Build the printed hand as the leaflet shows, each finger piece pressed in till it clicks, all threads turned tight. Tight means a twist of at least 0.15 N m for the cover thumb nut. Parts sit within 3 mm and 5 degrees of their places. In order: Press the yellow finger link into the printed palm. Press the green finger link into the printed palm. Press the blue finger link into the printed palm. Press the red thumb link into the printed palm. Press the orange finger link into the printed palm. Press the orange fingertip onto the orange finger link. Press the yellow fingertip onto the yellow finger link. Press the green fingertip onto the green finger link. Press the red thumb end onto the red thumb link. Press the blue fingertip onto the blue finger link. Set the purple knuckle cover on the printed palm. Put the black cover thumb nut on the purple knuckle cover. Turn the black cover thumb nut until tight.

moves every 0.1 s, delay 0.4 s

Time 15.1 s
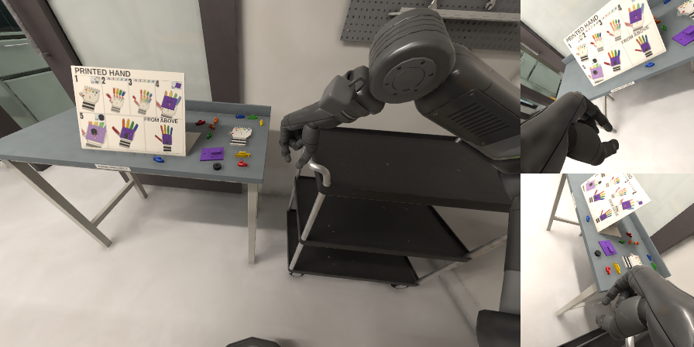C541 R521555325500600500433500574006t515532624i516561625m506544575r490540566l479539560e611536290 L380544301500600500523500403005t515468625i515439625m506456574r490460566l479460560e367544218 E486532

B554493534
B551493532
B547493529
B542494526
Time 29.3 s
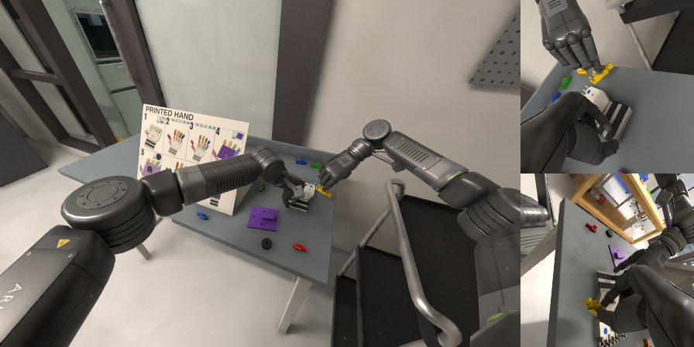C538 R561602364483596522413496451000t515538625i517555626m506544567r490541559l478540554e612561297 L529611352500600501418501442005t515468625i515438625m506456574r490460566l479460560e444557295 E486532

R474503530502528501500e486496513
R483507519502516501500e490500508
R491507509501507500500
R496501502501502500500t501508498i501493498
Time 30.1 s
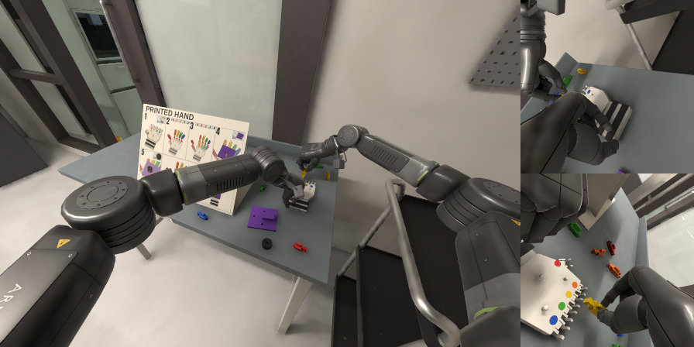C538 R549604391504596528408493537000t515538624i516555625m506545563r490543556l478542551e605560303 L530610351501600501418501442005t515468625i515438625m506456574r490460566l479460560e444557295 E486532

R499500498499498499500
R499503497497494498500
R498504497497493498500
R498503498
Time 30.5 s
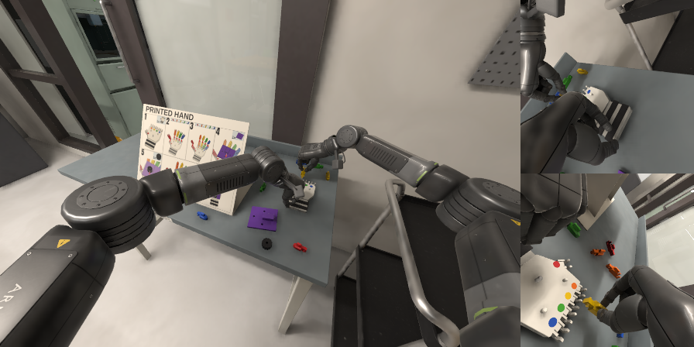C538 R548604391504596528408493538000t515538625i517556626m506544566r490542558l478541553e605560303 L530611352500600501418501442005t515468625i515438625m506456574r490460566l479460560e444557295 E486532

R498503498
R499504497
R499504497
R499504497
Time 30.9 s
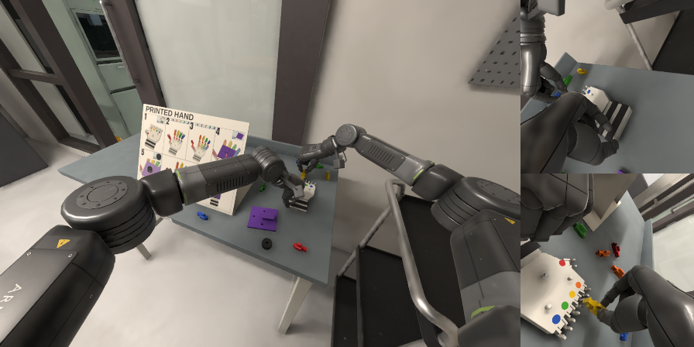C538 R548606391504597525405496532000t515538625i517556626m506544567r490542559l479540554e604561304 L530611352500600501418501442005t515468625i515438625m506456574r490460566l479460560e444557295 E486532

R499505497
R499505498
R499504499
R499502499
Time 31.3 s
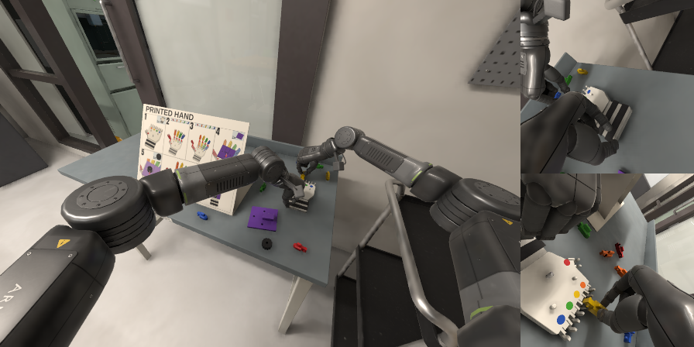C538 R548608390504597525405496531000t515538625i517556626m506544567r490542559l479540554e604562304 L530611352500600501418501442005t515468625i515438625m506456574r490460566l479460560e444557295 E486532

hold
hold
hold
R499502499
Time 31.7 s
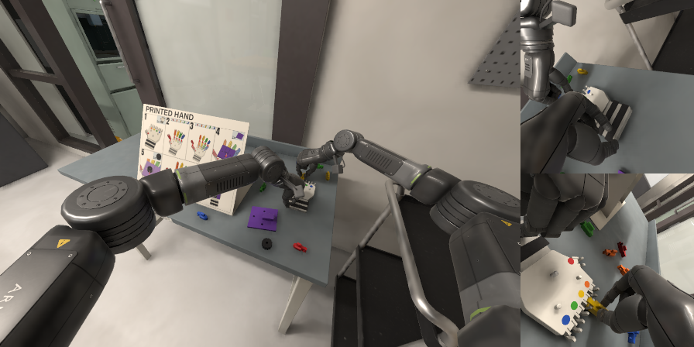C538 R548610390504597525405496531000t515538625i517556626m506544567r490542559l479540554e604563304 L530611352500600501418501442005t515468625i515438625m506456574r490460566l479460560e444557295 E486532

R499505499
R500511499
R500518499
R500519499t502506498i501494498 Li500498501
R500517499t502507498i501493498m500500499
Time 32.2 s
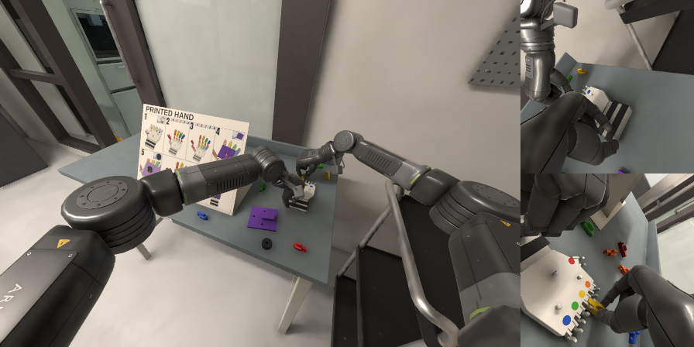C538 R548610390504597525405496531000t515538625i517555626m506544567r490542559l479540554e604563304 L529611352500600501418501442006t515468625i515438625m506456574r490460566l479460560e444557295 E486532

R501509499t502508497i501492497m500501498r500500499l500501499 Li500500501
R501501499t502509497i501492497r500501498l500501498 Li500501500
R501496499m500501498r500501497
R500492499499500499500m500500498l500501498
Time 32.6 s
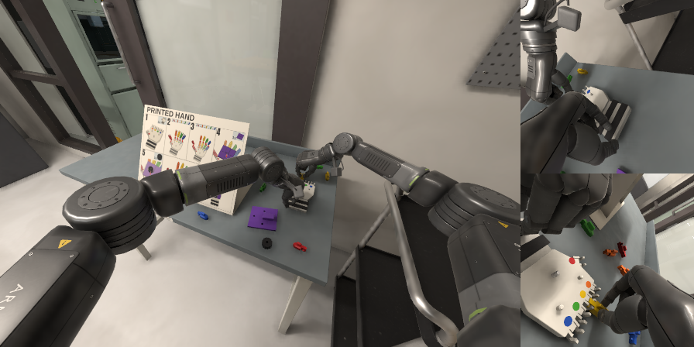C538 R547611391503596527405494531000t514538625i516555625m506544567r490542559l479540554e604564305 L529611352500600501419501442006t515468625i515436626m506456574r490460566l479460560e444557296 E486532

R500492499m500500498
Rt500507498 Li499497500
R499496499i501493498
Rt500504499i501496499m500500501r500500501l501499501
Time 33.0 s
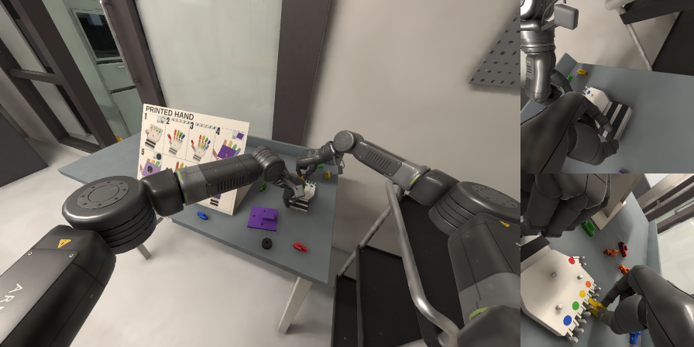C538 R548610389504597525405496531000t515539624i516555625m506545565r490543557l478541552e604563304 L530610352501600501418501442005t515468625i516440626m506456574r490460566l479460560e444557295 E486532

Rt500503499
R499501499t500501500i500499500l500500501
R499503499t500499500i499500500m500500499r500500499l500501499
Ri500501500 Li499498501
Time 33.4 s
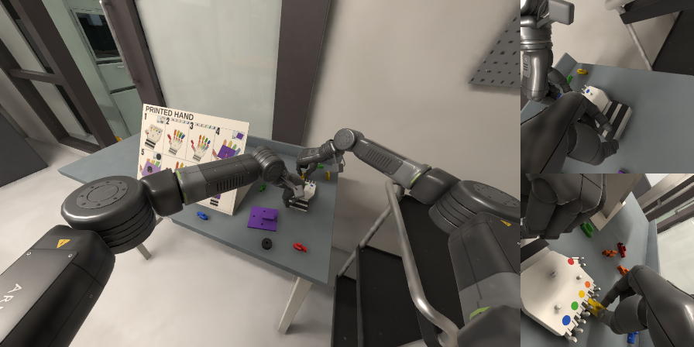C538 R548609389504597525405496531000t515538624i516555625m506545563r490543556l478542551e604563304 L530610351501600501418501442005t515468625i515439625m506456574r490460566l479460560e444557295 E486532

R500498500t500498499i500502499l500500499e500495500
R501490501i500503499e499493501
R504483504501499499500t500494500i499506500m500500502r500500501l500499501
R513484513504498498500t500489500i499511500m500501504r500499502
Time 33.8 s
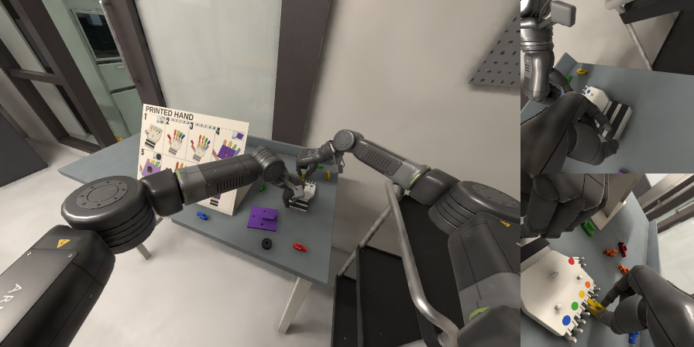C538 R548610389505597525405496531000t515537625i516556626m506545564r490542557l478542551e604563304 L530611351500600501418501442005t515468625i515438625m506456574r490460566l479460560e444557295 E486532

R523490522507497497500t500487500i499512500m500499506r500498506l501498505 Li500498500
R526496526509497496500m500500504r500499504l501499503
R526499526510497495500m500498505l501498504
R526500526510496496500i500502500m500499504r500500502l501499503
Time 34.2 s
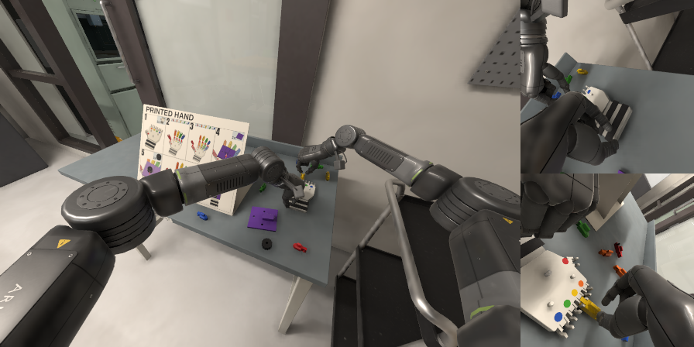C538 R549606391505596526405497530005t515533624i516561625m507545564r490542557l478541551e604561304 L530611352500600501418501442005t515468625i515438626m506456574r490460566l479460560e444557295 E486532

R526500525509496496500m500499504
R521504520507497497500r500500502l500500502
R513506513504499498500r500500502 Li499498501
R506504506502500499500r500500502l500500501
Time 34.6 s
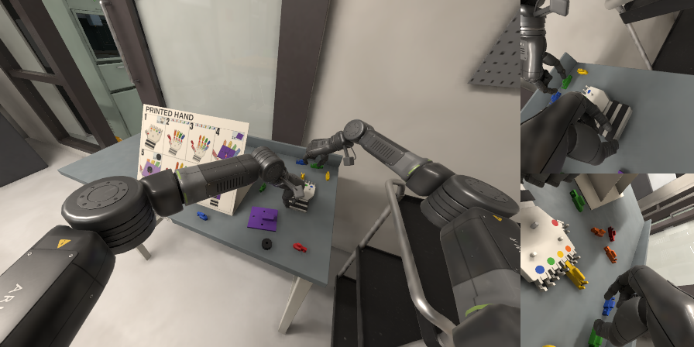C538 R560604403509592539403499525021t514522624i515571625m507544571r490541561l479539556e600561306 L530611352500600501418501442005t515468625i516439625m506456574r490460566l479460560e444557295 E486532

R501500501r500500502l500500501
hold
hold
hold
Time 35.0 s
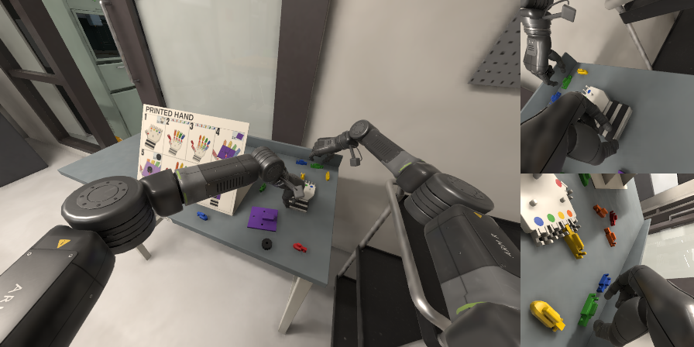C538 R568606411510588546402500522021t514522624i515572625m507543574r490541564l479539558e595563310 L530611351500600501418501442005t515468625i515439625m506456574r490460566l479460560e444557295 E486532

R499501499
R499504498
R499506498
R499506499
R499506499
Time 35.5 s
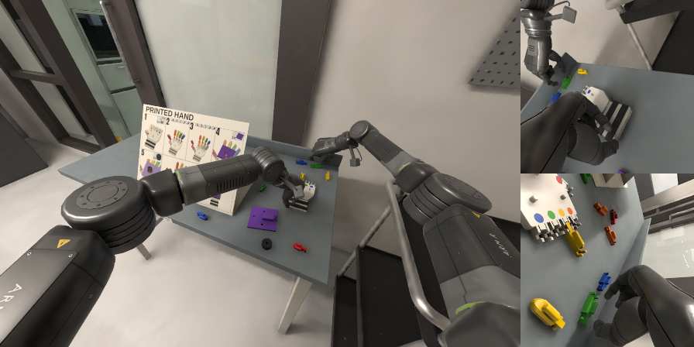C538 R569606411510588547402500522021t514521624i515572625m507543574r490541566l478539559e594563310 L529611352500600501418501442005t515468625i515439626m506456574r490460566l479460560e444557295 E486532

R499505499
hold
R499500499
hold
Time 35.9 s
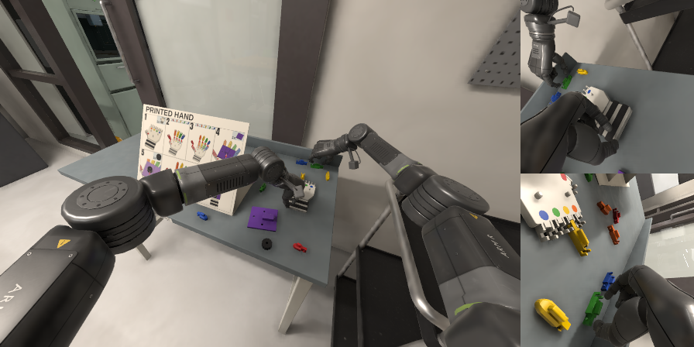C538 R568609411510588547402500522021t514521624i515572625m507543574r490541566l478539559e594565310 L529611352500600501418501442005t515468625i515439625m506456574r490460566l479460560e444557295 E486532

hold
Rt501502500i500498500
Rt501504500i500496500
Li499497501
Rt501504500i500496500
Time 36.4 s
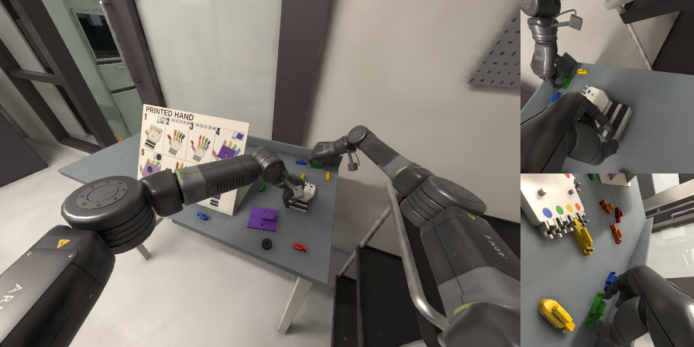C538 R569611411510588547402500522021t514522624i515572625m507543574r490541566l478539559e594566310 L530611352500600501418501442005t515468625i515439626m506456574r490460566l479460560e444557295 E486532

Rt500503500i500496500
Rt500503500i500496500 Li499497500
Rt500502500i500498500
Rt501507498i501493498m500500498r500500498l501501499
Rt501512497i501489497m500500497r500500497l501501497
R500497498m500500497
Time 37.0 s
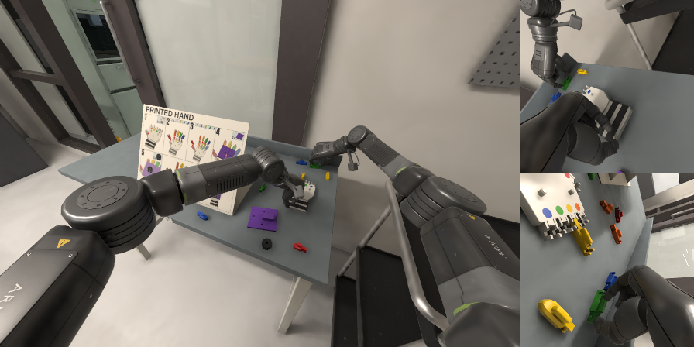C538 R569611411510588547402500522015t515525624i515568625m507543574r490541566l478539559e594566310 L530611352500600501418501442005t515468625i515439626m506456574r490460566l479460560e444557295 E486532

R499488498i501489497m500500497r500500497l501500497
R499478498500503500500i502489497m500500497r500500497e505488499
R497479496500514500500t501508498i502493498m500500497l500500498e516485492
R495485494500525499500t501505499i501497499m500500497r500500497l500500498e520486489
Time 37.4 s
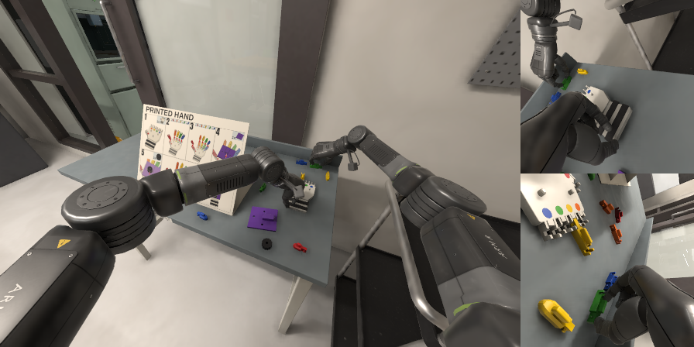C538 R569611411510588547402500522015t515525624i515567625m507543572r490541564l479539558e594566310 L529611352500600501418501442005t515468625i515438625m506456574r490460566l479460560e444557295 E486532

R493490493500531500500m500500497l500501498
R492493494501532501500i500496499m500501498r499501498
R492496493500532501500t500507499i500494499m500501498l500501499e501496499 Li499497501
R492497493500535500500t500508498i501493498r500501499l500501499e493505504
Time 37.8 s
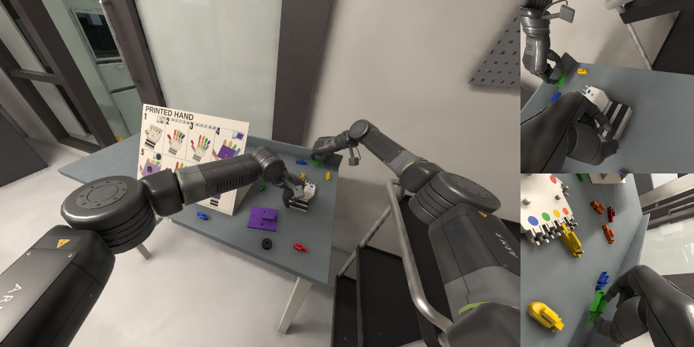C538 R569605411515588545405500530015t515525624i515566625m507543568r490541561l479539555e598561308 L530611351500600501418501442005t515468625i515438625m506456574r490460566l479460560e444557295 E486532

R492498493500539500500t500509498i501492498m500501498r500501498e484506510
R492498493501541500500l500501499e477502514
R493500493501541500500t501511497i501491498r500501498e470499518
R494503493500541500500t501512497i502489498e463500520
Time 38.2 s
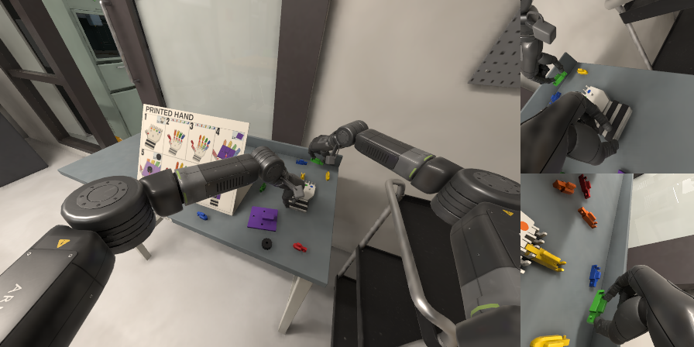C538 R566602408533588535427500569015t515525624i515567625m507544565r490541558l479541553e602557306 L529611352500600501418501442005t515468625i515438625m506456574r490460566l479460560e444557295 E486532

R495507494500538500500l500500499e461502518
R496511495500528500500
R498515497499516499500i501489497m500500499
R500514498499507499500t501510498i501491498
